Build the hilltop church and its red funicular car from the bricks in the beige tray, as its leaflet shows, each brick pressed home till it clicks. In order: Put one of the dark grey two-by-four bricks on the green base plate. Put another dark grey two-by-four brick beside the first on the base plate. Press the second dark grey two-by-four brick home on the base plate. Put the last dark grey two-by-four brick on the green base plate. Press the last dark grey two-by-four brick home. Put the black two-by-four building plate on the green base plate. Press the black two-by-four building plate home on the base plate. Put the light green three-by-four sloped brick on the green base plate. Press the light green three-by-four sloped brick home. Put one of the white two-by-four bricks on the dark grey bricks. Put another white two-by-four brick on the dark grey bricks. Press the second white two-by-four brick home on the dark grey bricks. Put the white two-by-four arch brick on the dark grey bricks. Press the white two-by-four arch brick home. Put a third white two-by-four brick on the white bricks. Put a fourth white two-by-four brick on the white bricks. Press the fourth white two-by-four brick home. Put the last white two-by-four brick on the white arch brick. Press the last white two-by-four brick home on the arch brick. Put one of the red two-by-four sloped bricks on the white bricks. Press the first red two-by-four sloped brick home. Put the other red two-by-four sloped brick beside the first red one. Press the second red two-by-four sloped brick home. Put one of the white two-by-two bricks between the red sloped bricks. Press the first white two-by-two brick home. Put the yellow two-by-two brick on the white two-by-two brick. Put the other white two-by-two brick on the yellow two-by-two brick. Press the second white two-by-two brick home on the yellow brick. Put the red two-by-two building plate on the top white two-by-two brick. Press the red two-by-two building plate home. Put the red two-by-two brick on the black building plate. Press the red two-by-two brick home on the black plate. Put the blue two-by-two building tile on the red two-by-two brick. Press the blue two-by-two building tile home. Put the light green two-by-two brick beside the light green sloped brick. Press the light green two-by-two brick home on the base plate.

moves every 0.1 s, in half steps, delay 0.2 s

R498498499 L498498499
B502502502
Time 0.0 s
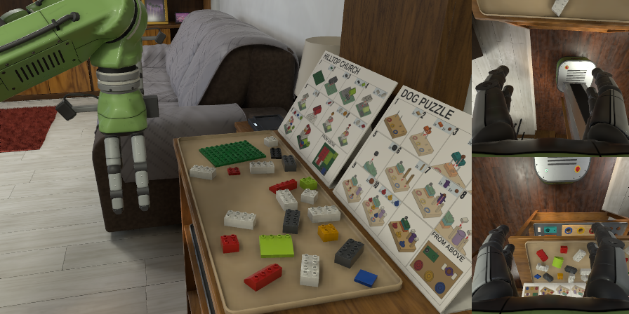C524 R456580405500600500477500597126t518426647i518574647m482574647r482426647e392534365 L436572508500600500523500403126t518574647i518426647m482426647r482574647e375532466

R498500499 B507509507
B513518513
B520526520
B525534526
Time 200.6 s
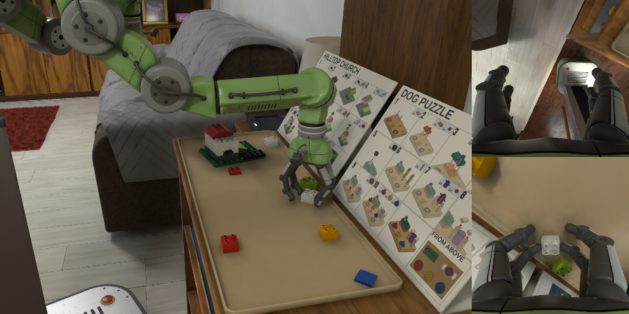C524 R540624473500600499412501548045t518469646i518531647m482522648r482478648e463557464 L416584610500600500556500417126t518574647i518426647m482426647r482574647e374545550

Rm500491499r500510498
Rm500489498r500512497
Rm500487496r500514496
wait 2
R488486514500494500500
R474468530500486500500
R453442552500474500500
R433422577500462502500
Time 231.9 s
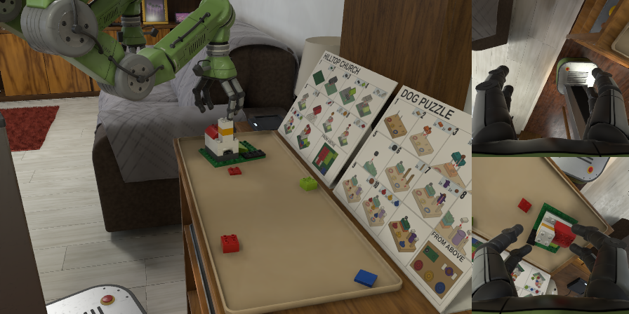C524 R488592532500600500414500551067t519452647i518535637m482536638r482464638e440555478 L416584611500600500556500417126t518574647i518426647m482426647r482574647e374545550

R508500480500456500500t500509489i500490498m500490497r500510497
R510498480500456500500t500512488i500495500m500494500r500506500
R510498480500454500500t500511492i500495500m500495500r500505500
R508500480500454498500t500509496m500497500r500503500
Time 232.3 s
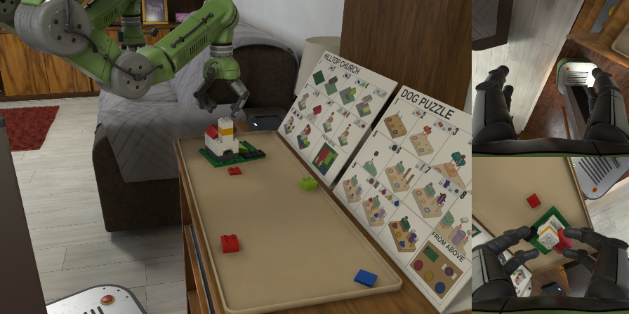C524 R490592528499600500402499519041t519466635i518524631m482524631r482476631e439553475 L416584611500600500556500417126t518574647i518426647m482426647r482574647e374545550

R508506480500454498500t500508499
R510510480500454500500t500503499i500499499m500498499r500502499
R508522480500456500500t500505498i500493497m500493497r500507497
R508534482500456500500t500502500i500499500m500499500r500501500
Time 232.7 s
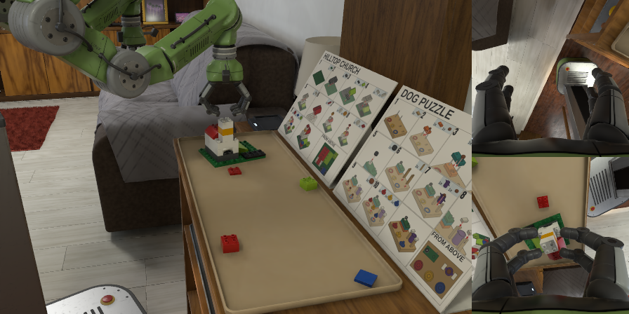C524 R492594524500600500401500483028t519477631i518521630m482521631r482479631e438552473 L416584611500600500556500417126t518574647i518426647m482426647r482574647e374545550

R510546482500454500500t500502499i500496499m500496499r500504499
R510556480500454500500t500500501i500503502m500503502r500497502
R508568480502454498500i500503501m500503501r500497501
R508576480502456498500m500503501
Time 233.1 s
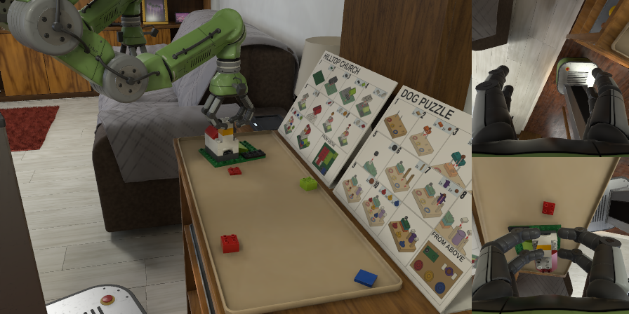C524 R494604520499600499413499450023t519479630i518518630m482518630r482482630e437555471 L416584611500600500556500417126t518574647i518426647m482426647r482574647e374545550

R508572480500458498500
R508562482500462498500
R506550486502468500500
R504540488502476500500
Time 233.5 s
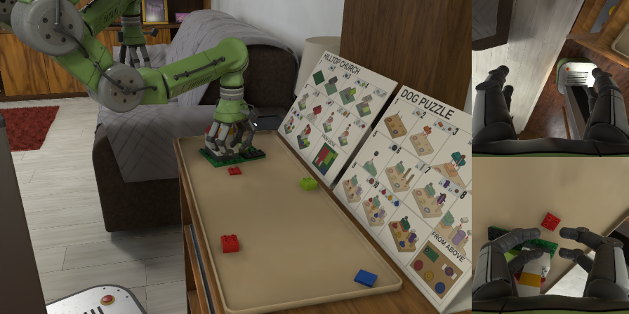C524 R496619516500600499434499425026t519479631i518521630m482521631r482479631e436559469 L416584610500600500556500417126t518574647i518426647m482426647r482574647e374545550

R502526492500484498500
R500514496500490498500
hold
R498500498
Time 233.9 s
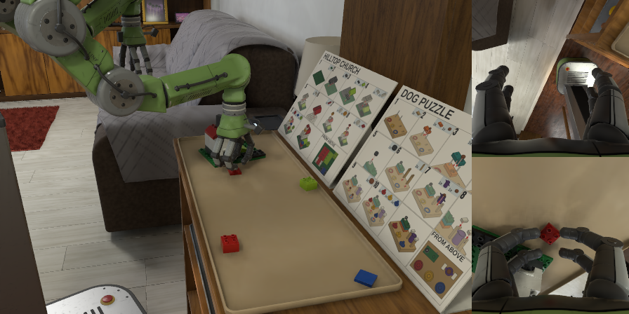C524 R497626515500600500445499416026t519479631i518521630m482521631r482479631e436560468 L416584610500600500556500417126t518574647i518426647m482426647r482574647e374545550

hold
hold
R502508498500498500500
R504516498
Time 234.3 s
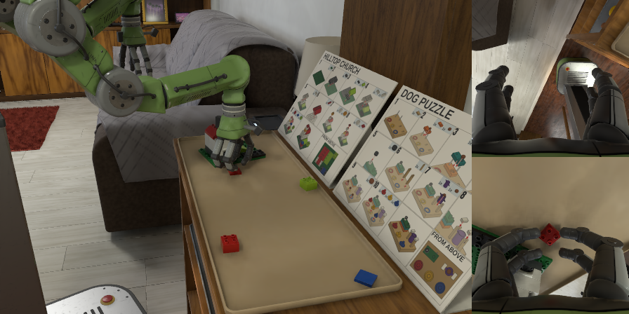C524 R497626515500600500445500416026t519479631i518521630m482521631r482479631e435560468 L416584610500600500556500417126t518574647i518426647m482426647r482574647e374545550

R502516498
R500514498
R498510498
R498504498
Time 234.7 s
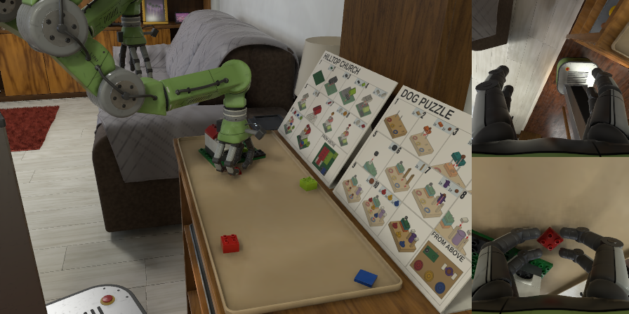C524 R498630514500600500446499416026t519479631i518521630m482521631r482479631e436561469 L416584611500600500556500417126t518574647i518426647m482426647r482574647e374545550

hold
hold
Rt500504500i500497500m500497500r500503500
Rt500506500i500495500m500495500r500505500
Rm500495500r500505500
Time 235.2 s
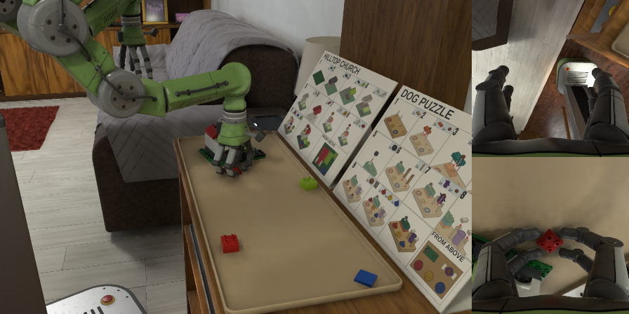C524 R498630514500600500446500416022t519481631i518520630m482519631r482480631e436561469 L416584610500600500556500417126t518574647i518426647m482426647r482574647e374545550

Rt500503500i500495500m500495500r500505500
Rt500502500i500495500m500495500r500505500
Rt500503500i500495500m500495500r500505500
Rt500503500i500495500m500495500r500505500
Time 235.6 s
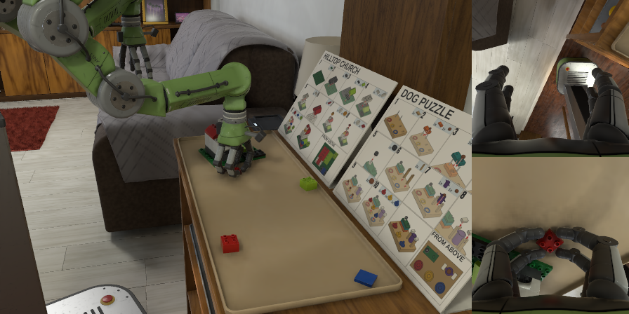C524 R498630514500600500446500416013t519485631i518514631m482514631r482486631e436561469 L416584611500600500556500417126t518574647i518426647m482426647r482574647e374545550

Rt500500499i500498499m500498499r500502499
Rt500502497i500495496m500495496r500505496
Ri500494496m500494496r500506496
R500500500i500495497m500495497
hold
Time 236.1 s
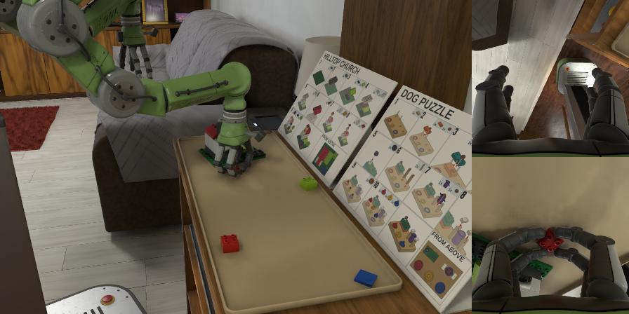C524 R497630514500600500446500416012t519486630i518513631m482513631r482486631e436561469 L416584610500600500556500417126t518574647i518426647m482426647r482574647e374545550

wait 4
R500500500
hold
hold
R500492500
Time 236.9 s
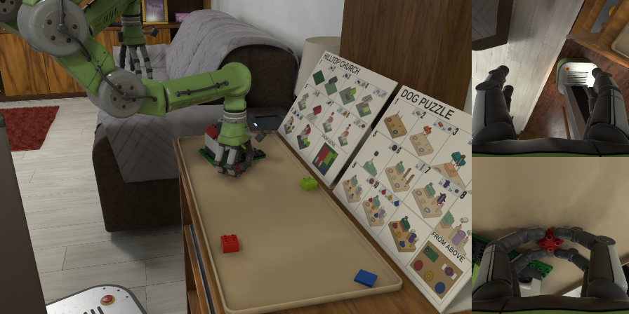C524 R498630515500600500446500416012t519486630i518513630m482513631r482486631e436561469 L416584610500600500556500417126t518574647i518426647m482426647r482574647e374545550

R500482500
R498464500
R496448498
R498430498
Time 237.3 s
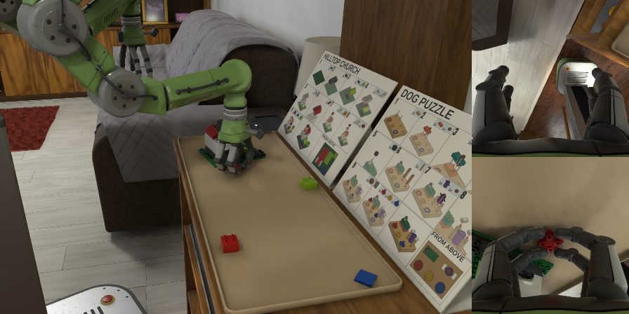C524 R498625515500600500446500416012t519486630i518513630m482513631r482486631e436560469 L416584611500600500556500417126t518574647i518426647m482426647r482574647e374545550

R500416498
R500410500
R498414502
R494426512500496500500t500502500
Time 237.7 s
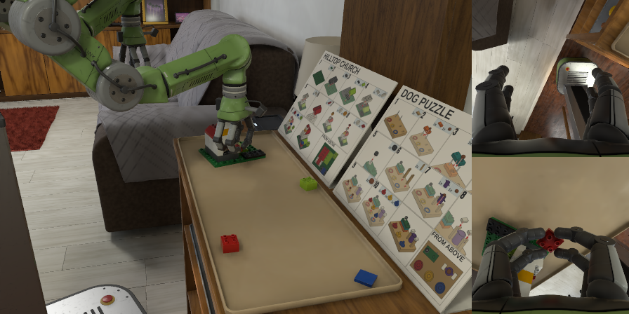C524 R498609515500600500446500416012t519486630i518513630m482513631r482486631e436556469 L416584610500600500556500417126t518574647i518426647m482426647r482574647e374545550

R490442526500492500500
R481462554498486502500
R473478576498480504500
R473488574500480502500
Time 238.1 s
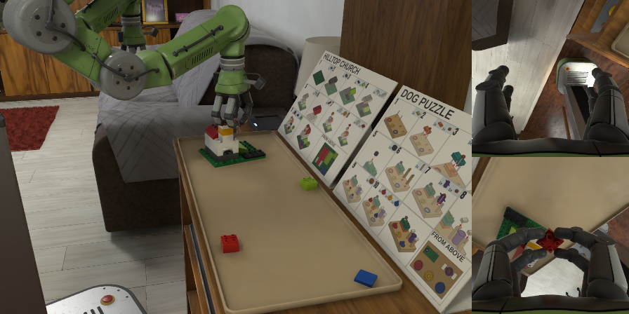C524 R495596524500600500453500412011t519486631i518513630m482513630r482486631e439551472 L416584610500600500556500417126t518574647i518426647m482426647r482574647e374545550

R479496556502486500500
R486500530502492500500
R496502508
R498510498
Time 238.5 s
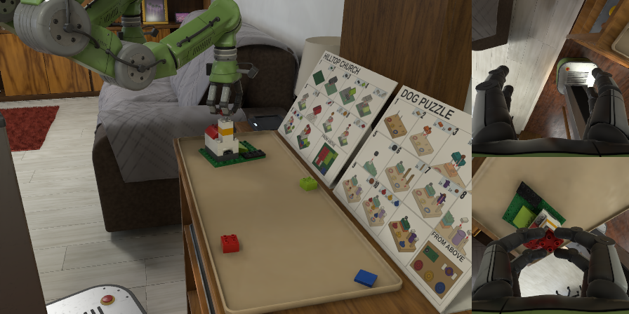C524 R491595534500600500462499408011t519486631i518513630m482513630r482486631e441550478 L416584611500600500556500417126t518574647i518426647m482426647r482574647e374545550

R498518498
hold
R500502500
R500500498
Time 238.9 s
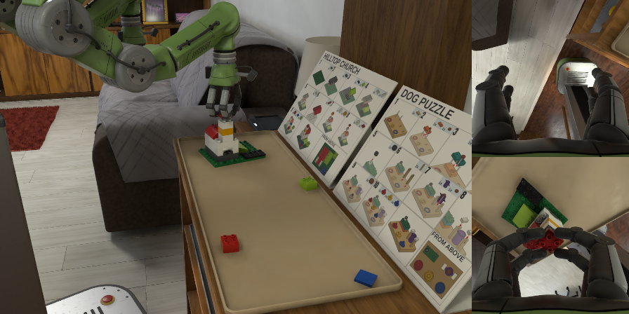C524 R491598534499600500462500408011t519486631i518513630m482513630r482486631e441551478 L416584610500600500556500417126t518574647i518426647m482426647r482574647e374545550

hold
hold
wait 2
R498498498
hold
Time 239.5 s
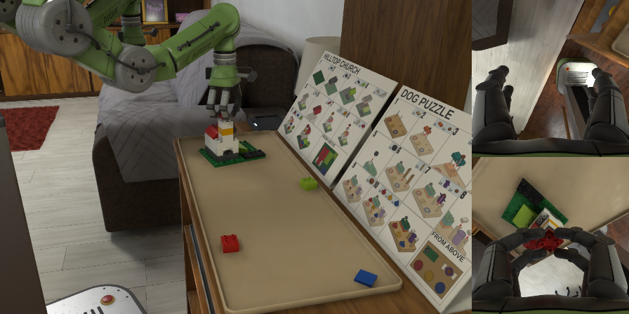C524 R491598534500600500462500408011t519486631i518513630m482513630r482486631e441551478 L416584611500600500556500417126t518574647i518426647m482426647r482574647e374545550

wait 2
R500502498504500498500
R500506498506498496500
R500506496
R498504498
R500504498
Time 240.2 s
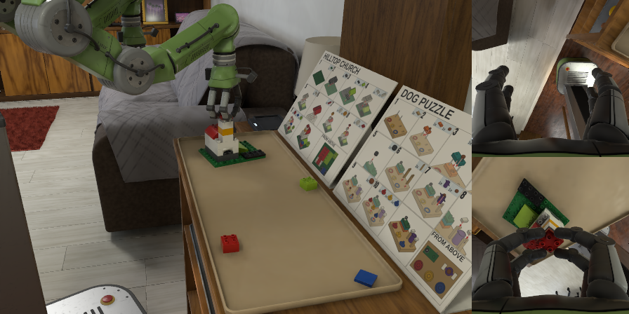C524 R491599534501600503463503407011t519486631i518513630m482513630r482486631e439552477 L416584611500600500556500417126t518574647i518426647m482426647r482574647e374545550

R500504498
hold
hold
Rt500501499i500498499m500497499r500504498
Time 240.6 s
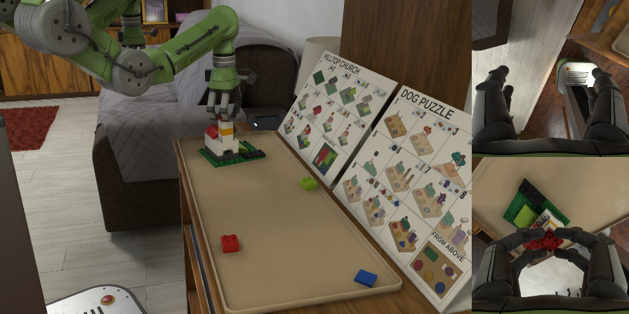C524 R491599534501600503463503407011t519486631i518513630m482513630r482486631e440552477 L416584611500600500556500417126t518574647i518426647m482426647r482574647e374545550

Rt500501500i500499500m500499500r500501500
Rt500499500i500501500m500501500r500499500
Rt500498500i500502500m500502500r500498500
R498502498t500497500i500503500m500503500r500497500
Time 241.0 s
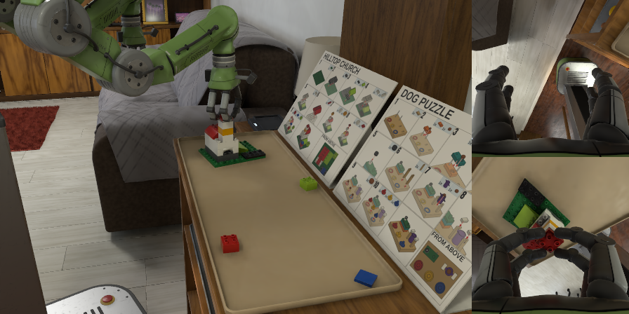C524 R491599534501600503463503407012t519486631i518513630m482513631r482486631e440553477 L416584611500600500556500417126t518574647i518426647m482426647r482574647e374545550

Rt500496500i500504500m500504500r500496500
Rt500495500i500506500m500506500r500494500
Rm500505500
hold
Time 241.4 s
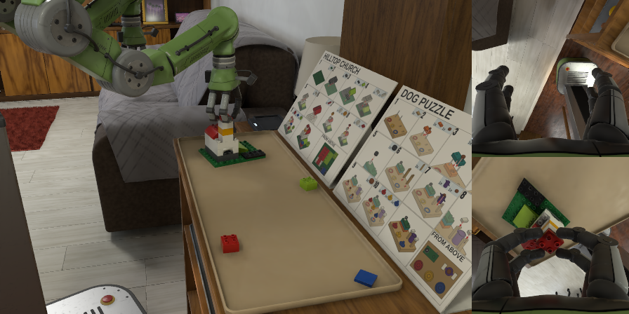C524 R491600534501600503463503407023t519480631i518519630m482518631r482480631e439553477 L416584611500600500556500417126t518574647i518426647m482426647r482574647e374545550

Rr500499500
hold
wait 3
R498492496t499495500i500505500m500506500r500495500
R496486494t499490500i500511500m500511500r500490500
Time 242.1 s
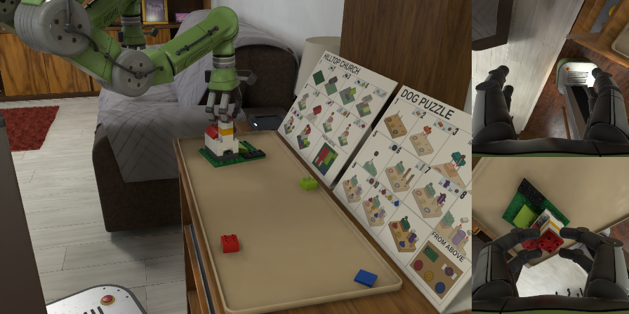C524 R491600534501600503463503407026t519479631i518521630m482521631r482479631e439553477 L416584611500600500556500417126t518574647i518426647m482426647r482574647e374545550

R492474490t500487505i500515507m500516507r500485507
R488464486498500500500t500487511i500517514m500517514r500483514
R484466482t500487514i500514514m500514514r500486513
R480474478498500502500
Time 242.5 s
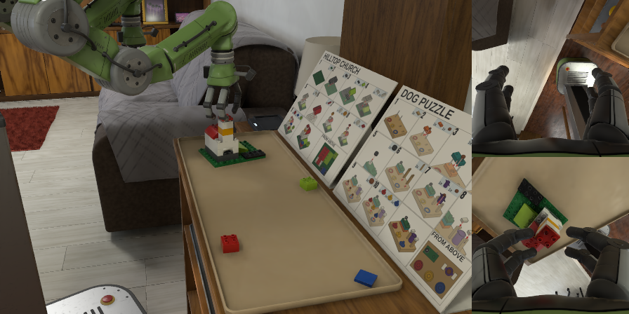C524 R490594532501600502463503407056t518465637i518537638m482537638r482463639e438551476 L416584611500600500556500417126t518574647i518426647m482426647r482574647e374545550

R480484476r500498503
R482494478496500502500t500498502
R484500482t500500499
R486502484t500499499
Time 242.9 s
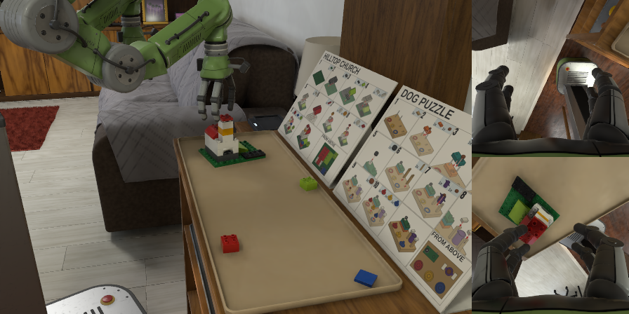C524 R486591528501600501463501407073t518456647i518545646m482545647r482455646e435549472 L416584610500600500556500417126t518574647i518426647m482426647r482574647e374545550

R490504488
R494508494
R496506496
hold
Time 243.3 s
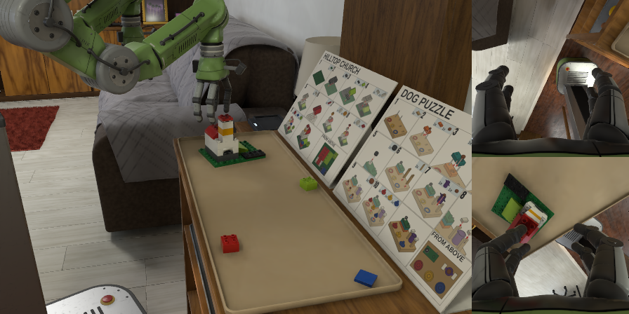C524 R483592526500600500463500407073t518455646i518545646m482545647r482456647e433550470 L416584611500600500556500417126t518574647i518426647m482426647r482574647e374545550

hold
R500506498
R498514498
R498518498
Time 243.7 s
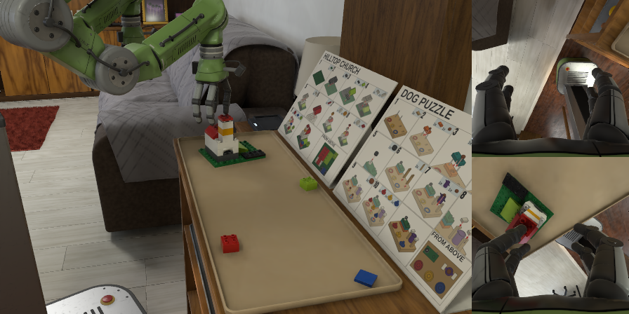C524 R483593525500600500463500407073t518455646i518545646m482545647r482456647e433550470 L416584611500600500556500417126t518574647i518426647m482426647r482574647e374545550

R498518498
R496520496t500500501
R496520494
hold
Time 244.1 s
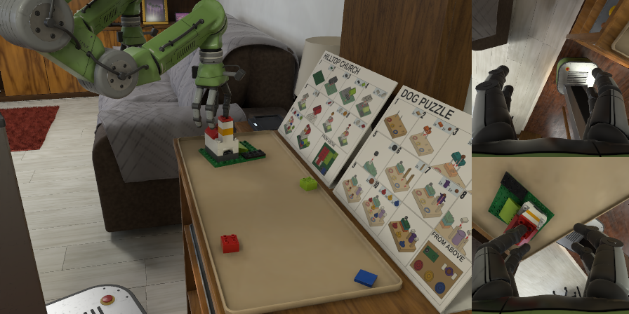C524 R483595525501600501463502407073t518456646i518545646m482545647r482456647e433552469 L416584610500600500556500417126t518574647i518426647m482426647r482574647e374545550

R498514496
R500496498
R500480500
R502480502t501501501
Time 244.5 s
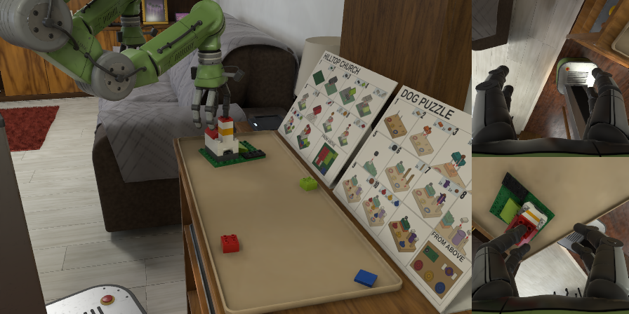C524 R483595525501600502463502407074t518455647i518545646m482545647r482456647e432552469 L416584610500600500556500417126t518574647i518426647m482426647r482574647e374546550

hold
R498496496t500500499
Rt500500499
R498496498t500501498i500498499m500498499r500502499
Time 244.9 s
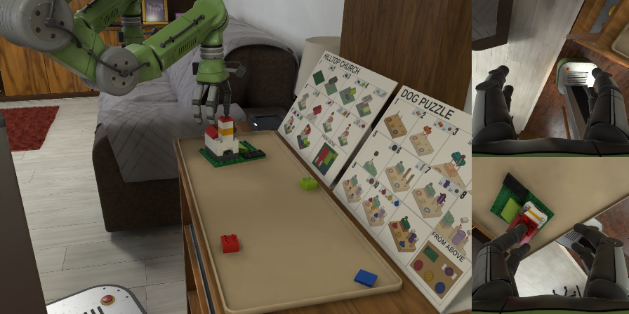C524 R484593525500600500463500407073t519456647i518545646m482545647r482456647e433550470 L416584611500600500556500417126t518574647i518426647m482426647r482574647e374545550

R498486500t500503500i500494500m500494500r500506500
R500476500t500501499i500499499m500499499r500501499
R500476498
R498484496
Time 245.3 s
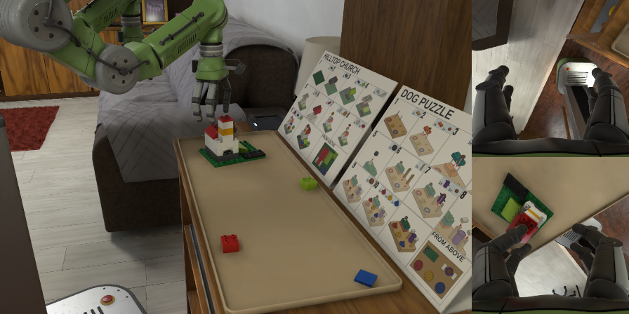C524 R483590526500600500463500407067t519458646i518541646m482541646r482459646e434549470 L416584611500600500556500417126t518574647i518426647m482426647r482574647e374545550

R500494496500502500500
R506504492500506500500
R524512472498522498500
R543516450496542496500
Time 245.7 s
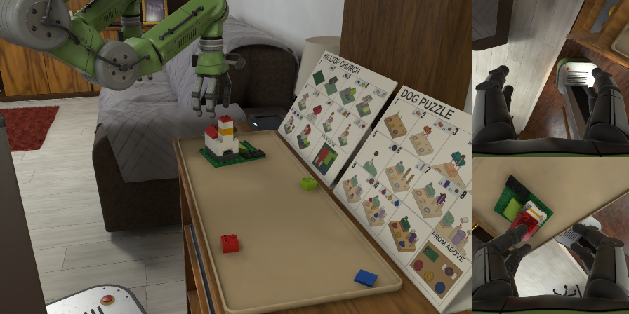C524 R484588525500600500461500408070t519457645i518543645m482543646r482457646e434548470 L416584610500600500556500417126t518574647i518426647m482426647r482574647e374545550

R559522423496562494500
R569528403494578492500
R565534391492584492500
R555538389490586492500
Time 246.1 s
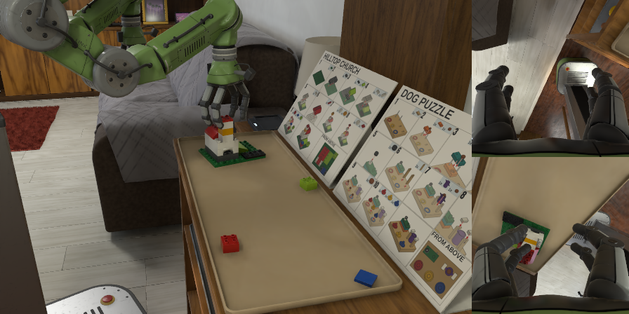C524 R498594506503600495420500440070t519457645i518543645m482543646r482457646e435552467 L416584611500600500556500417126t518574647i518426647m482426647r482574647e374545550

R541544390488586494500
R531548390486586496500
R519550388486588500500
R509548386488588500500
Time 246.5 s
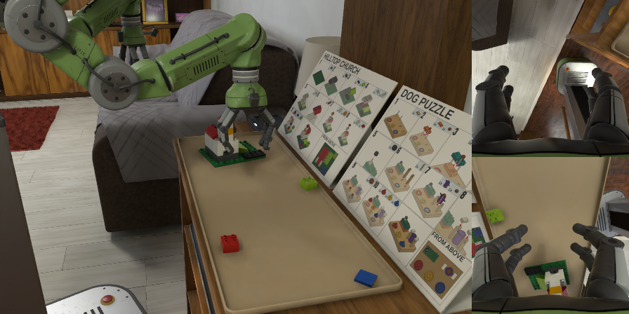C524 R506603485500599487400499494070t519457645i518543645m482543646r482457646e436557464 L416584610500600500556500417126t518574647i518426647m482426647r482574647e374545550

R497544384488586502500
R485538384488586504500
R471532382488586504500
R461526382490586506500
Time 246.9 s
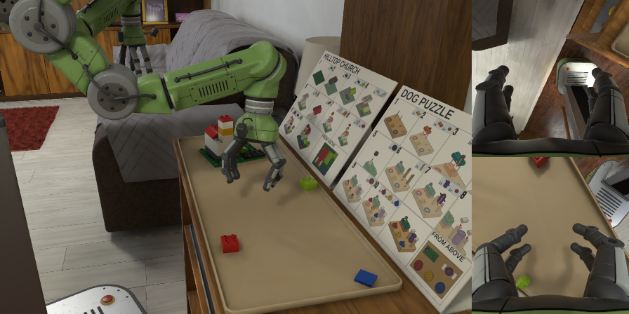C524 R506613459487598483418499557070t519457645i518543645m482543646r482457646e438560461 L416584610500600500556500417126t518574647i518426647m482426647r482574647e374545550

R451520387492582508500
R447516395494574508500
R455512422496554506500
R470506452496534506500
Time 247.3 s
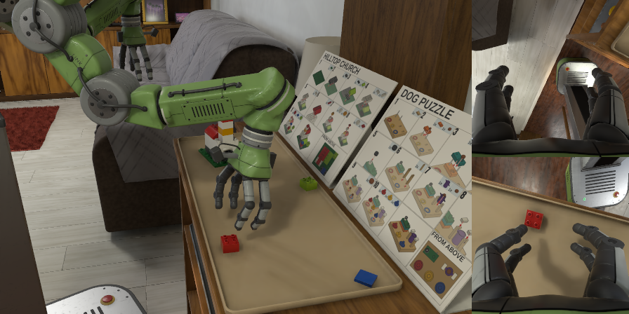C524 R495618435473596491466499594070t519457645i518543645m482543646r482457646e437561456 L416584610500600500556500417126t518574647i518426647m482426647r482574647e374545550

R484502478496516504500
R494500494
hold
hold
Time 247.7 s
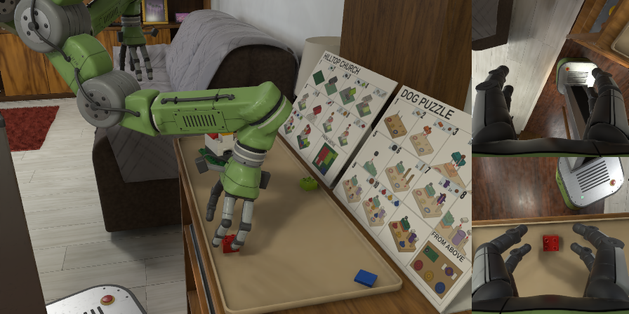C524 R491619429469595494482500598070t519457645i518543645m482543646r482457646e437561455 L416584610500600500556500417126t518574647i518426647m482426647r482574647e375545550

hold
hold
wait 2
R498508502
R496516502
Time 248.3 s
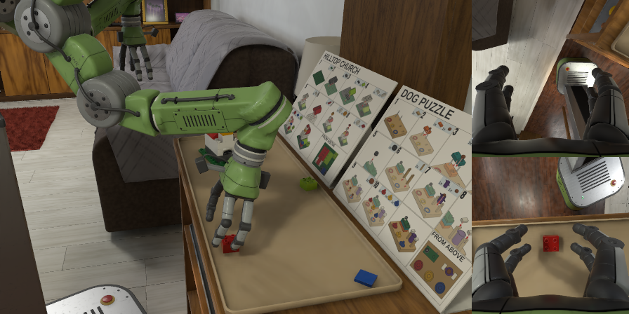C524 R491619429469595494481500598070t519457645i518543645m482543646r482457646e437561455 L416584610500600500556500417126t518574647i518426647m482426647r482574647e375545550

R498518500
R498516498
R498510498
R498504500
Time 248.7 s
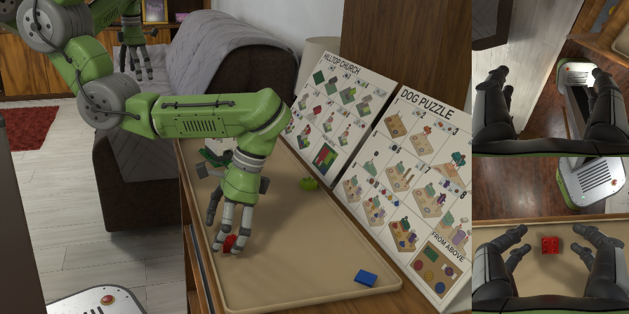C524 R491623429469595494481500598070t519457645i518543645m482543646r482457646e437562455 L416584610500600500556500417126t518574647i518426647m482426647r482574647e375545550

hold
hold
Rm500491501r500510501
Rr500509502
Rm500491501r500509501
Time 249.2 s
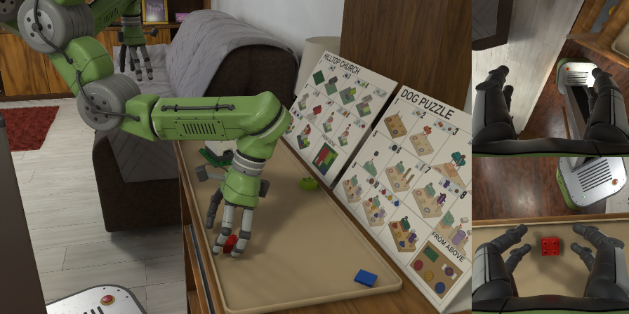C524 R491623429469595494481500598070t519457645i518543645m482543646r482457646e437563455 L416584610500600500556500417126t518574647i518426647m482426647r482574647e375545550

Rm500491501r500509501
Rm500491501r500510500
Rm500490500r500510500
Rm500490499r500509499
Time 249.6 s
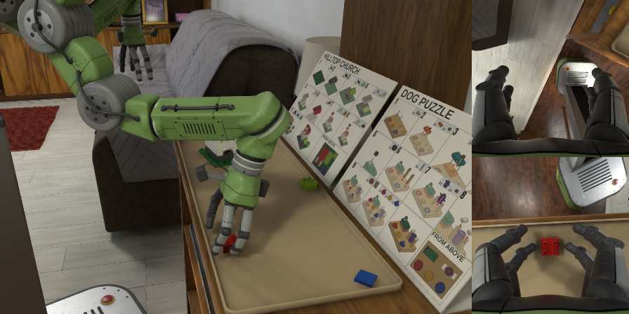C524 R491623429469595494481500598070t519457645i518543645m482531647r482470647e437563455 L416584610500600500556500417126t518574647i518426647m482426647r482574647e375545550

hold
hold
R508486514m500494499r500506499
R518468534502498500500m500491499r500508499
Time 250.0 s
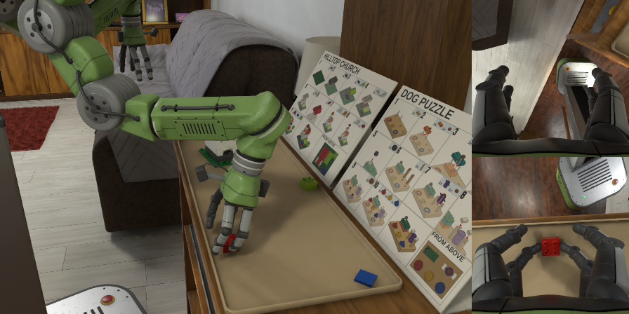C524 R491623429469595494481500598070t519457645i518543645m482523647r482477647e437563455 L416584610500600500556500417126t518574647i518426647m482426647r482574647e375545550

R535446564502496500500m500490499r500511498
R549432589500494500500m500489498r500512497
R553440607500492500500m500488497r500513496
R549458617500492500500m500487496r500513496
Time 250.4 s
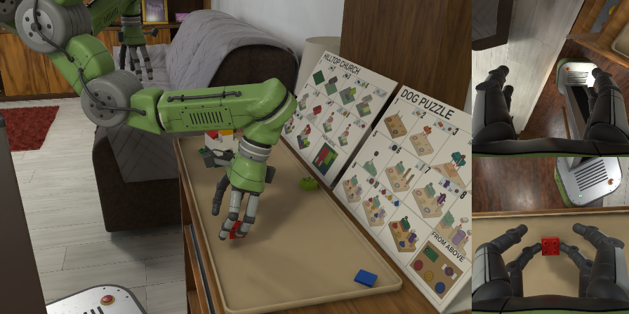C524 R499613442470595493479500598070t519457645i518543645m482522648r482479648e442558457 L416584610500600500556500417126t518574647i518426647m482426647r482574647e375545550

R543478624502492500500
R537492624502492500500
R529498624502492500500
R521498626502492498500
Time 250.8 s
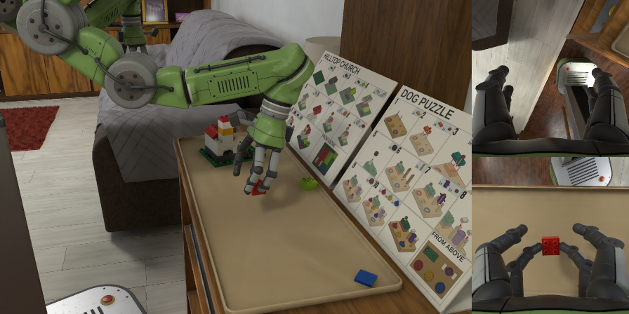C524 R509607468470595490472501596070t519457645i518543645m482522648r482479647e452552463 L416584610500600500556500417126t518574647i518426647m482426647r482574647e374545550

R515498626502492498500
R507498628504492498500
R499498630502492500500
R493498630502492500500
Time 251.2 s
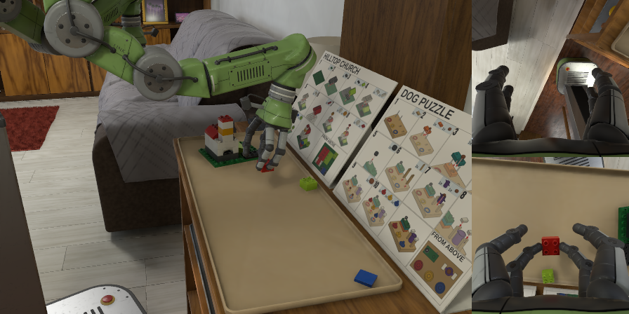C524 R513607492471595488467501594070t519457645i518543645m482522648r482479647e460552474 L416584610500600500556500417126t518574647i518426647m482426647r482574647e374545550

R485498630502492498500
R479498626502494498500
R477496608504494498500
R479498586
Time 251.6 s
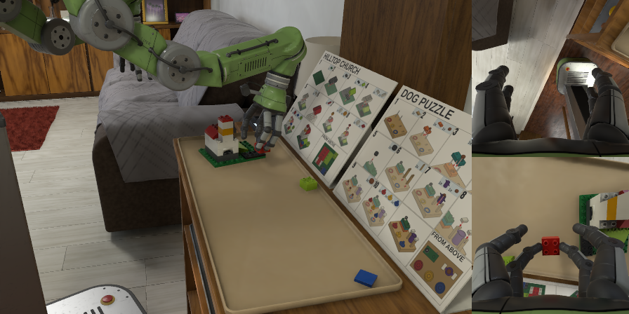C524 R511607521471595486461502592070t519457645i518543645m482522648r482479647e465550489 L416584610500600500556500417126t518574647i518426647m482426647r482574647e374545550

R485502552502498500500
R492508522
R498528504
R500544498
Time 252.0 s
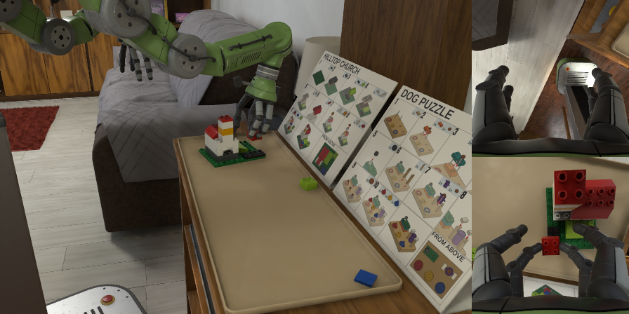C524 R508608537472595485458502591070t519457645i518543645m482522648r482479647e467547496 L416584611500600500556500417126t518574647i518426647m482426647r482574647e374545550

R500542498502500498500
R498530498
R498516498
hold
